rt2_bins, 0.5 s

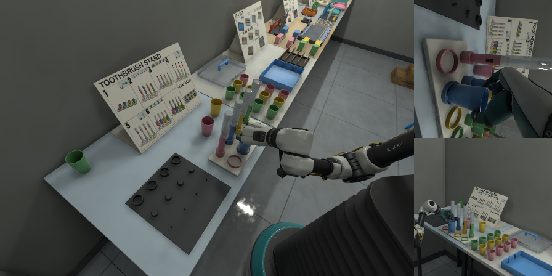R 378 -421 95, -17 -70 -70, 98 -22 -1, 31, tips 16 15 125, 15 77 125, 6 45 63, -10 43 56, -22 42 51. Base. Camera 636 36 643, -14 -64 -76, -99 12 8

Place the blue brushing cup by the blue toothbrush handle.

0 128 128 119 128 128 128 213 128 128 128 128 128 128 128 128 128 128 128 128 128 128 128 128 128 128
